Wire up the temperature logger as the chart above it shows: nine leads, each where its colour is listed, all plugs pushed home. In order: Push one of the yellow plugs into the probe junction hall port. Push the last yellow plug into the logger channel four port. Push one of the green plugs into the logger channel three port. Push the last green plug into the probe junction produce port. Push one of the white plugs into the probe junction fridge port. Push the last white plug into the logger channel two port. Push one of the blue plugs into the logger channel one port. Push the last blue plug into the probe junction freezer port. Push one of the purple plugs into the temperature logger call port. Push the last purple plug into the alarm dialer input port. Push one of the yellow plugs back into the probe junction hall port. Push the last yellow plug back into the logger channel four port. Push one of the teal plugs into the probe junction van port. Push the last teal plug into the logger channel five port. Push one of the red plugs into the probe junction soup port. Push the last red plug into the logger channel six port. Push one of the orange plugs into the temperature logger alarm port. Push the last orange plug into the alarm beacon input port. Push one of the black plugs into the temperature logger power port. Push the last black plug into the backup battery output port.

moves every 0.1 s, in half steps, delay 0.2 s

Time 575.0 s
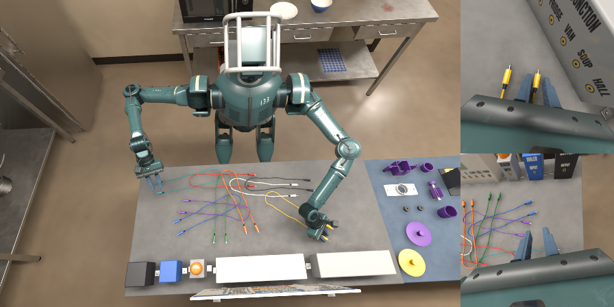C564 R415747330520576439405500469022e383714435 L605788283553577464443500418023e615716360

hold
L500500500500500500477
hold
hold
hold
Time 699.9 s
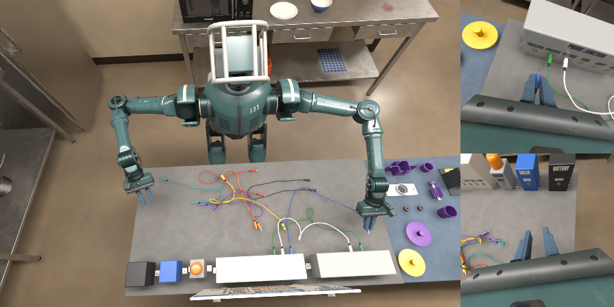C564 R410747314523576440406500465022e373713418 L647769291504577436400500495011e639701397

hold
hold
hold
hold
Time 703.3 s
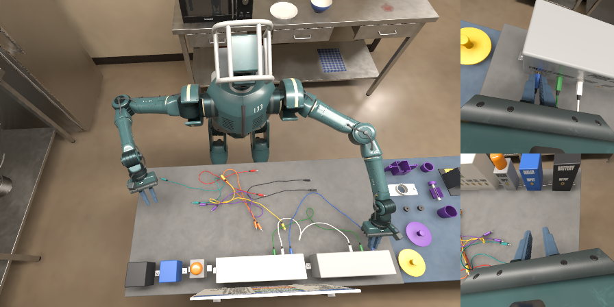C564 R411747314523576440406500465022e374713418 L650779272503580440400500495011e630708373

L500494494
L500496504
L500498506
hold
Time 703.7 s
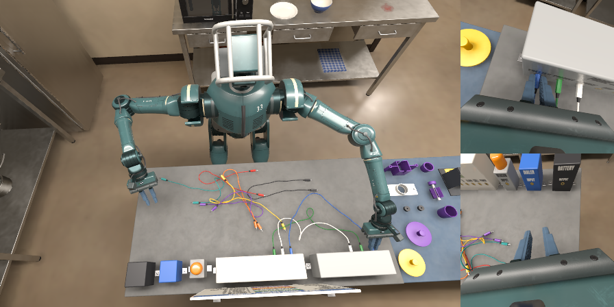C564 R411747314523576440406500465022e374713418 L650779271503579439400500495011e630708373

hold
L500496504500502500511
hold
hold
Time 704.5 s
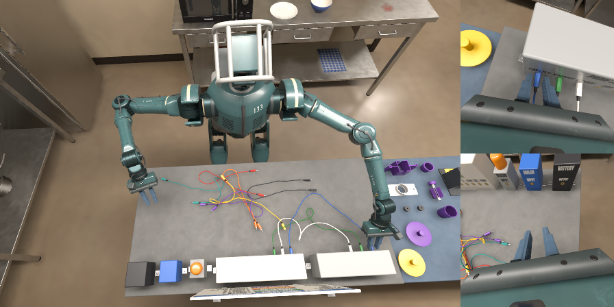C564 R411747314523576440406500465022e374713418 L650779272503579438400500496022e631708375

L431460544500516500500
L399466550500520500500
L381478549500522502500e519474547
L375486547500522502500e514486537
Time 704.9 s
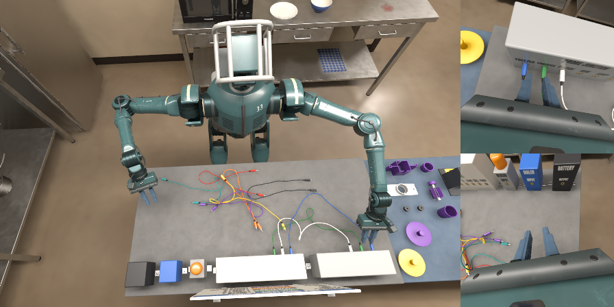C564 R411747314523576440406500465022e374713418 L636771280497579438400501506022e637702385

L371492545500522500500e510498529
L371496543500520500500e505502514
L371498541500520502500e500498500
L372500539500520502500
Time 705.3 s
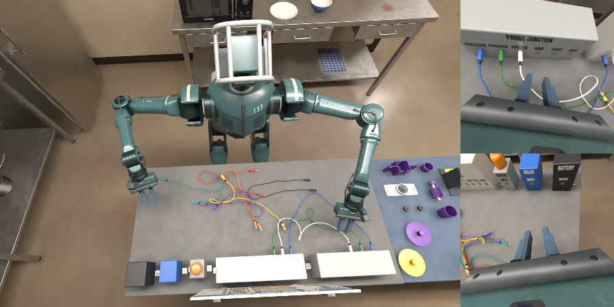C564 R411747314523576440406500465022e374713418 L613769289488578439402501520022e639700390

L372502539500520500500
L372504539500520500500
L372504539500520502500e484500461
L372506539500520502500e477502451
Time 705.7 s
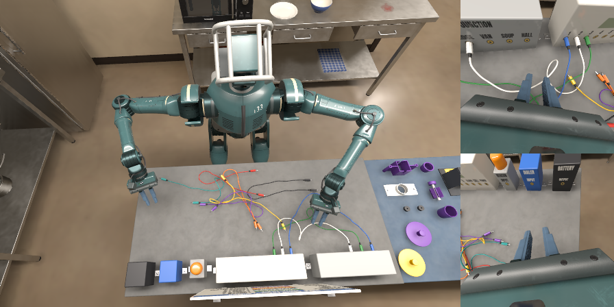C564 R411747314523576440406500465022e374713418 L583769298479578441406501535022e637700387

L372506539500520500500e471504442
L374508537502520500500e462508434
L372504535500520500500e454508427
L374508537500520500500e448514427
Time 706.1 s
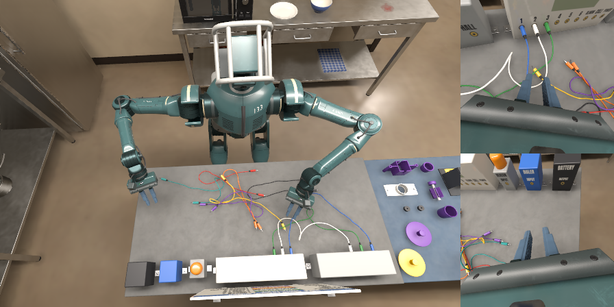C564 R411747314523576440406500465022e374713418 L556770305470578444412500548022e631701375

L372506537500520502500e442516427
L374510537500520502500e434520430
L372508535500520500500e424518427
L374508533500520500500e410520431
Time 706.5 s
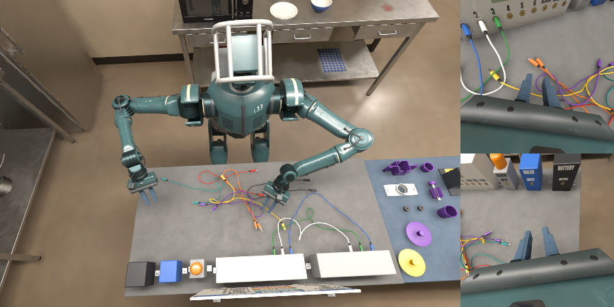C564 R411747314523576440406500465022e374713418 L533772312463577448419500558022e623703363

L372510533500520500500e404522436
L374510533500522502500e403520446
L382512531500520502500e404520456
L392512526500518502500e410520467
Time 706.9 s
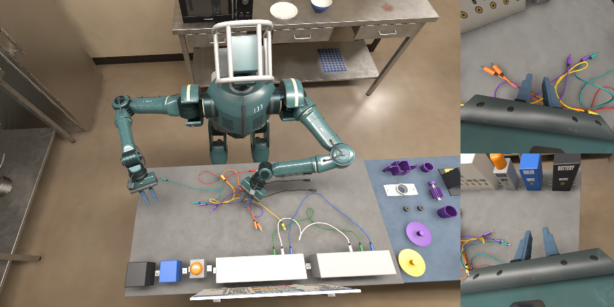C564 R411747314523576440406500465022e374713418 L502774320455577455430500571022e599708346

L417514517500516500500e431514478
L445514509498514500500e457508487
L474510504
L490502501
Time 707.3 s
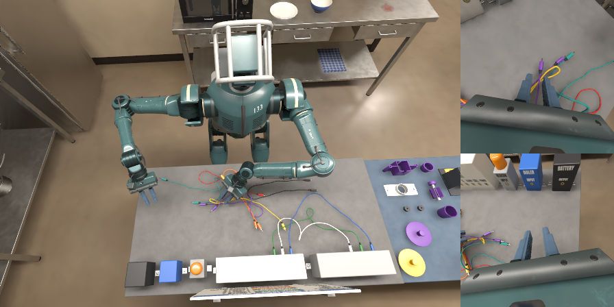C564 R411747314523576440406500465022e374713418 L484777324450577460438501579022e584711341

hold
hold
L487504487502498502493
L473510476502496502500
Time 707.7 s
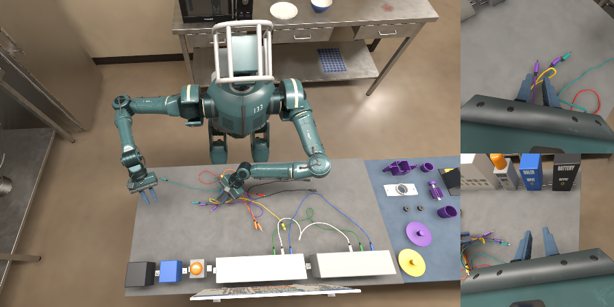C564 R411747314523576440406500465022e374713418 L483777324449577460439501579022e582712341

L466522472500496500500
L467534474500496500500
L477540481500496500500
L489538487
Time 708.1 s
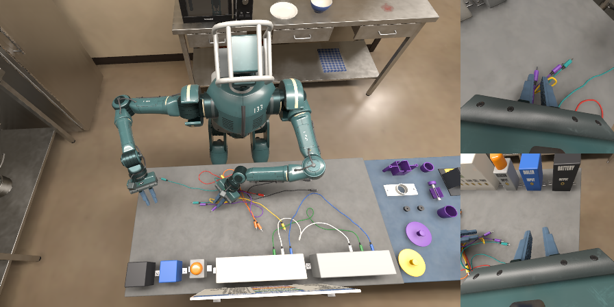C564 R411747314523576440406500465022e374713418 L476781319450577460437500578015e576716340

L494530494e488512501
L498520498e492508502
L498510500
hold
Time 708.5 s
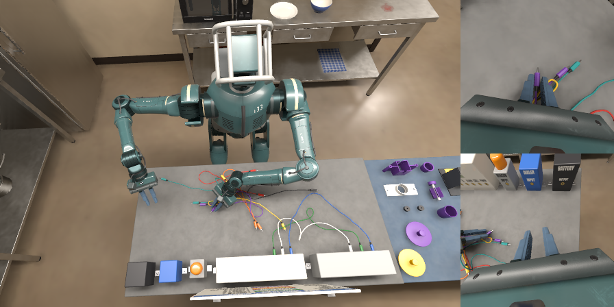C564 R411747314523576440406500465022e374713418 L475788317450577459436500577015e573719340

hold
L500500500500500500485
hold
hold
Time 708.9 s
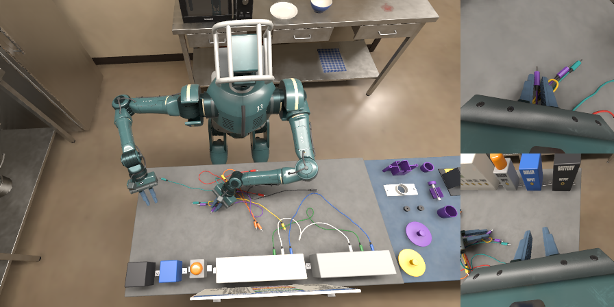C564 R411747314523576440406500465022e374713418 L474788317450576459436500577011e573720340

hold
hold
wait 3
L504472500498498502500
L508438500496496506500
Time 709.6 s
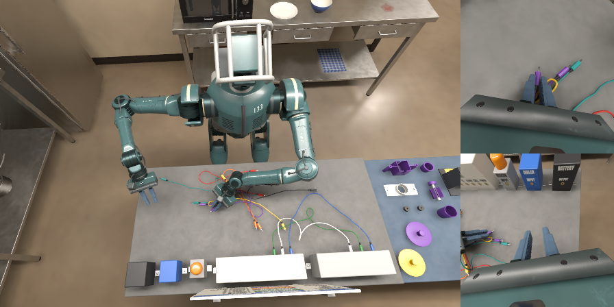C564 R411747314523576440406500465022e374713418 L474788317450576459436500577011e573720340

L520402499492494508500e538450496
L536382500489494509500e552440501
L552370499489492511500e570438510
Re500500500 L564368500489490513500e581436519
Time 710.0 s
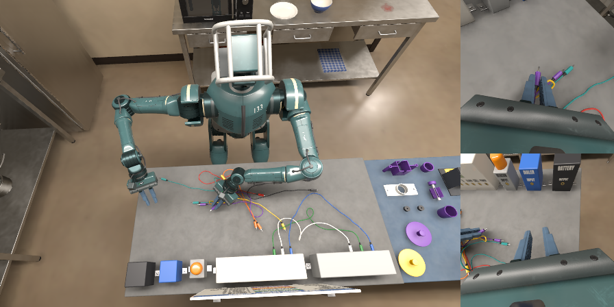C564 R411747314523576440406500465022e374713418 L478773317448572454434501575011e580711340

L572370498487490513500e582436529
Re500506498 L576372498487490511500e588438537
L578374499487490511500e585438547
L580372499487490511500e585436557
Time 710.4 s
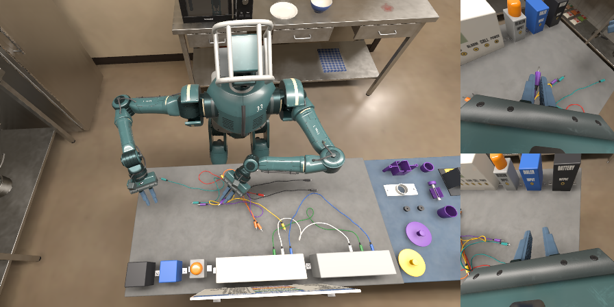C564 R411747314523576440406500465022e374714418 L489749317446564446429500571011e594701344

L578378499489492509500
L578372497489492509500
L576374498487492509500e570456576
L576374498487490509500e560462576
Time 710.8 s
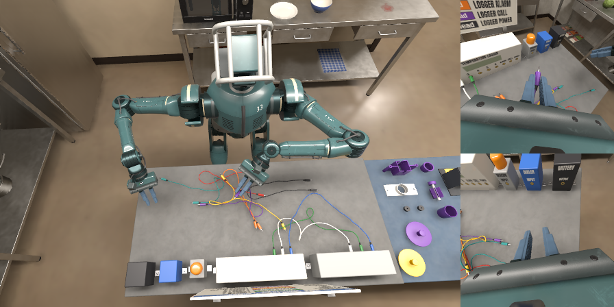C564 R411747314523576440406500465022e374713418 L508720316445554436424500565011e615687359

L572372498490490507500e550466573
L570368496490492507500e540476566
L566368496490492507500e531478558
L564366498490492507500
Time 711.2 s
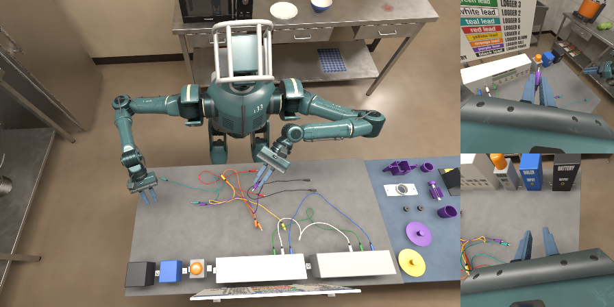C564 R411747314523576440406500465022e374713418 L524693316447545429420500560011e626680374

L560368499490492507500
L556370497490494507500
L548378497492494506500
L540386498492494504500e491468512
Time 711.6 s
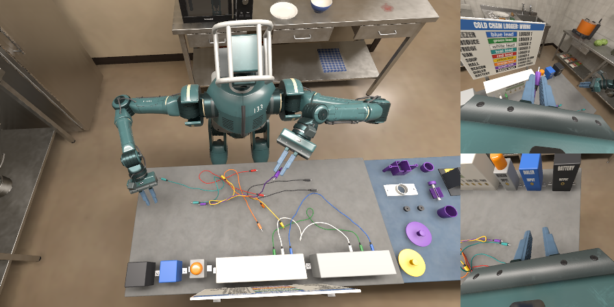C564 R411747314523576440406500465022e374713418 L537665316448537423417500556011e630676382

L532400500492494504500
L526410502494494504500
L522422499496496504500
L518428499496496502500
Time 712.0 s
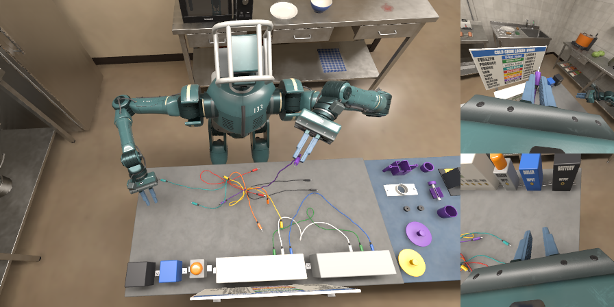C564 R411747314523576440406500465022e374713418 L545642315450531419415500552011e627670383

L516436499496496502500
L514440501496496502500
L514442501496496502500
L512440501496498502500
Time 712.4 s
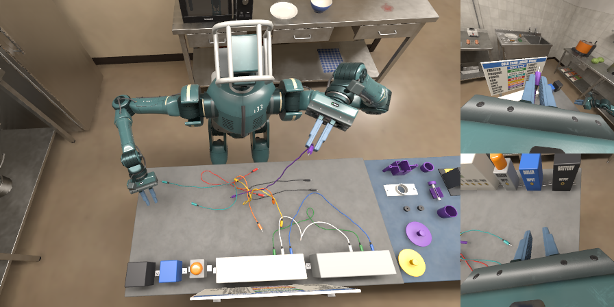C564 R411747314523576440406500465022e374713418 L549627315452529417413500550011e623664382

L510440501496498502500e480470503
L510438501496496504500
L508436502
L508432502498496502500
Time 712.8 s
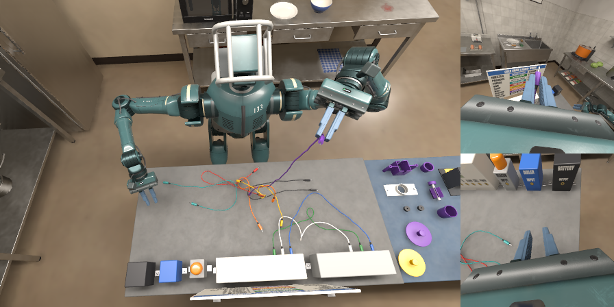C564 R411747314523576440406500465022e374713418 L551615315453526415412500548011e619658383

L508424502496496502500
L506416502496494502500
L504418504496494502500
L500428504
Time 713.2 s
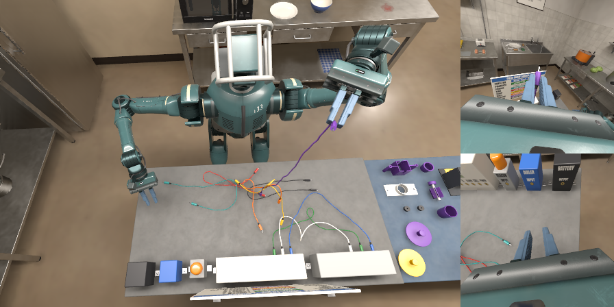C564 R411747314523576440406500465022e374713418 L553600316455524414411500546011e610650382

L502456502
L502484500
hold
hold
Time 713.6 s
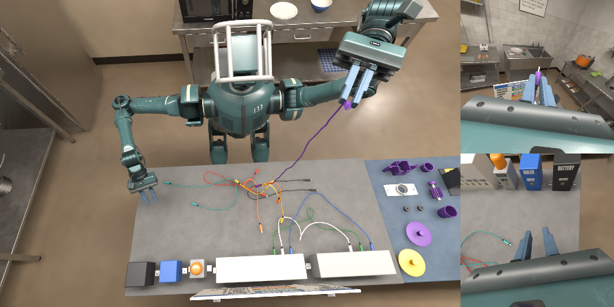C564 R411747314523576440406500465022e374713418 L553587316457523413410500544011e603644383

hold
hold
hold
L500532498
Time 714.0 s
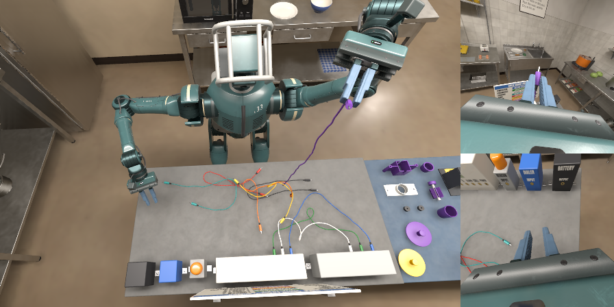C564 R411747314523576440406500465022e374713418 L554588316457522412410500544011e603644383

L498568498
L498604494502502500500
L495626490504504498500e574568502
L485640485506502496500
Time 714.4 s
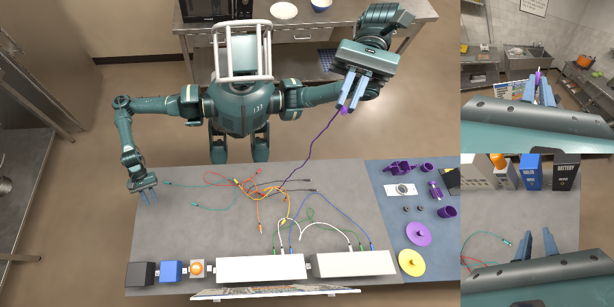C564 R411747314523576440406500465022e374713418 L553597316457522412410500544011e613652382

L477642483508498496500
L471642480510496497500
L465642476510494495500
L461640474510492495500e511528489
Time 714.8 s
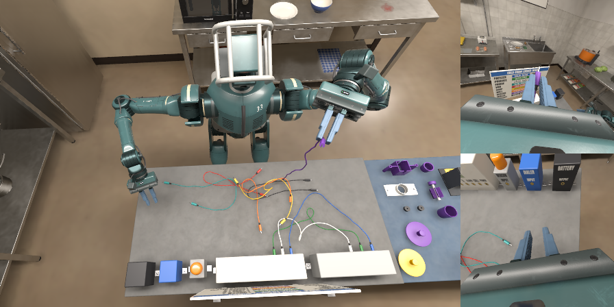C564 R411747314523576440406500465022e374713418 L550626313458526413410500543011e624665383

L458638472512492495500e501518482
L454634471514490495500e490512471
L450636469514488495500e476508457
L446634469514488495500e465506446
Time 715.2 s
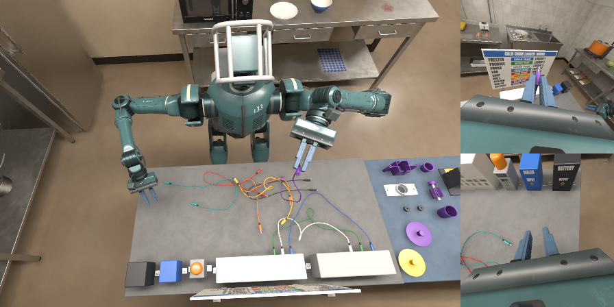C564 R411747314523576440406500465022e374713418 L542655307464534413408500538011e624670379

L446632469514486495500e455506439
L446632471514486495500e444508433
L444634471516484495500e434514428
L442632471516484497500e428518428
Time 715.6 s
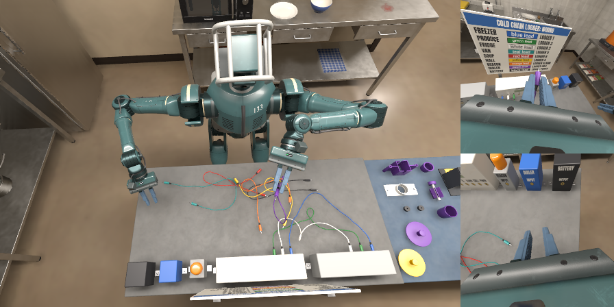C564 R411747314523576440406500465022e374713418 L531683301474544414404500529011e615671366

L442630471516484497500
L443628473516484497500
L443634473516484497500
L443634473514486499500e415554447
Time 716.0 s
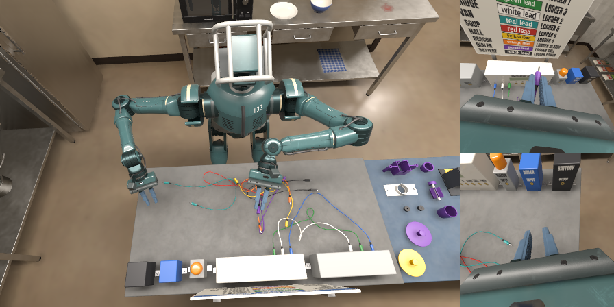C564 R411747314523576440406500465022e374713418 L518711295485554417402500518011e599677351

L445634473514486499500e414560455
L450632471514486499500e416568463
L452634469514486501500e420576471
L456632465512488501500e427576482
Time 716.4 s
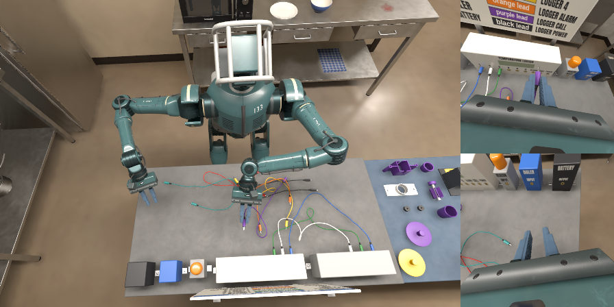C564 R411747314523576440406500465022e374713418 L507739289495563422400500507011e580690341

L462630460510490501500
L473612454508492500500
L485588453506494500500
L495560456504496500500
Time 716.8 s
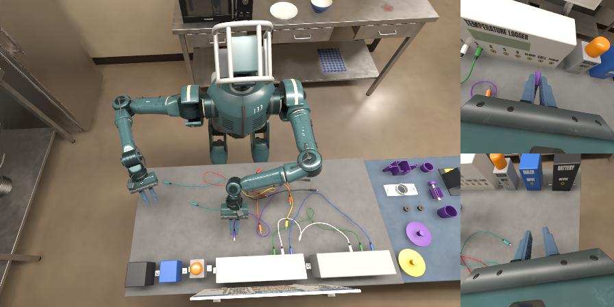C564 R411747314523576440406500465022e374714418 L498767281501569427400500498011e565707338

L498536462
L501514478
hold
L502498498
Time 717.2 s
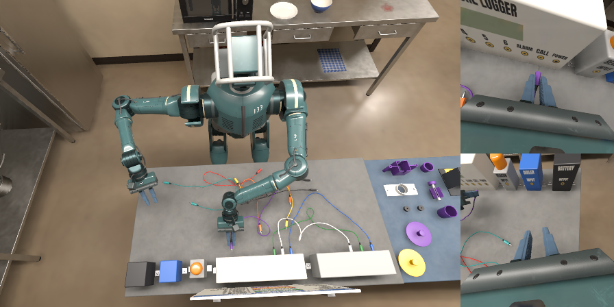C564 R411747314523576440406500465022e374714418 L496779273503570429400500496011e560713339

hold
hold
hold
L501500488502498500500
L499500478
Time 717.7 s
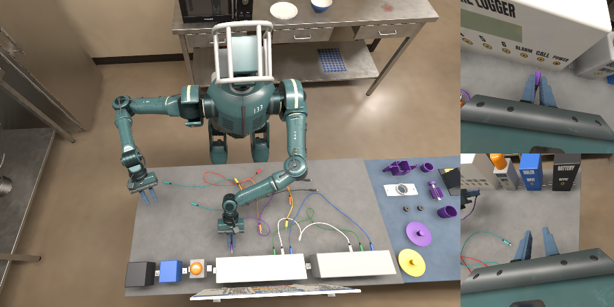C564 R411747314523576440406500465022e374714418 L496779273503570429400500496011e560713339

L499500480
L501500484
L501500486
L499500486500500502500
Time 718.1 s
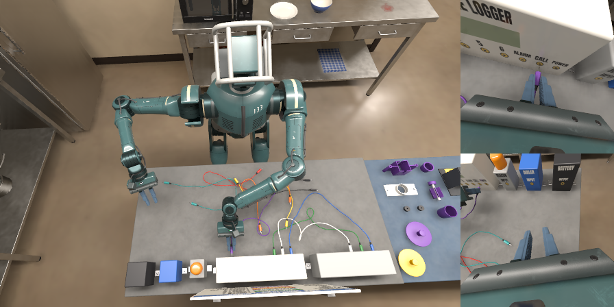C564 R411747314523576440406500465022e374714418 L496779269504571430400500495011e558714339

L501500480
L501500478
L501498476
L502496470
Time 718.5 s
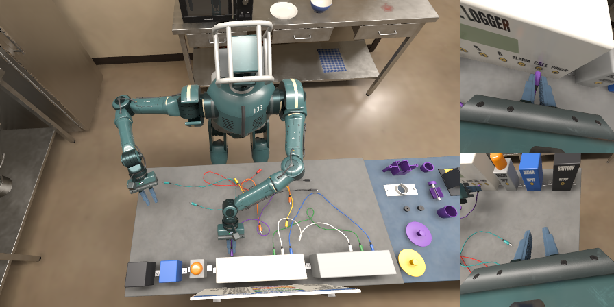C564 R411747314523576440406500465022e374714418 L497778267503571430400500495011e557714339

L502494470
L501496480
L501498490
L500502498
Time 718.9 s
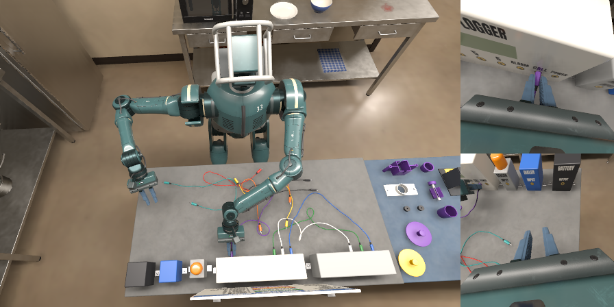C564 R412747314523576439406500465022e374714418 L497778265504573432400500495011e556715340

L500502500
hold
hold
L500502498498500500510
